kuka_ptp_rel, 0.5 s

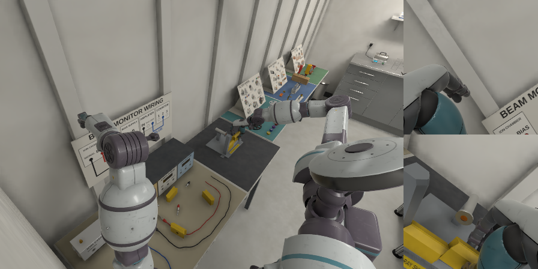R joints 49 101 -68 100 74 -25 24, 491 -739 97, -1 -5 -100, 98 -18 0, 19, tips 21 39 153, 29 78 154, 5 78 154. L joints 77 25 -17 107 38 -91 17, 766 163 609, 51 -16 -85, -81 25 -53, 119, tips 21 14 152, 30 -130 154, 6 -130 154. Torso joints 553. Base. Camera 269 527 1113, 28 -72 -64, -90 -43 9

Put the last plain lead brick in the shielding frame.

R: PTP_REL {A1 -0.43, A2 -0.70, A3 -0.51, A4 -0.51, A5 -1.23, A6 0.80, A7 0.98}
R: GRIP(3.8)
